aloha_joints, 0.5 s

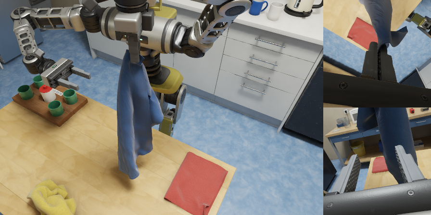R joints 78 74 -88 126 -3 36 -98, 345 -83 1139, 3 100 -3, 100 -3 0, 55. L joints 152 26 -119 73 -39 109 147, 393 165 1342, 0 0 -100, -97 -26 0, 2. Torso joints 447. Base. Camera 832 422 1691, -64 -27 -72, -40 92 1
[2.654, 0.448, -2.071, 1.283, -0.682, 1.910, 2.572, 0.02, 1.360, 1.299, -1.544, 2.199, -0.055, 0.635, -1.707, 0.50, 0.447, 0.000, 0.000, 0.000]

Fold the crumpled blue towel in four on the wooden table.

[2.655, 0.449, -2.072, 1.283, -0.682, 1.908, 2.575, 0.00, 1.360, 1.299, -1.545, 2.199, -0.055, 0.635, -1.707, 0.50, 0.447, 0.000, 0.000, 0.000]
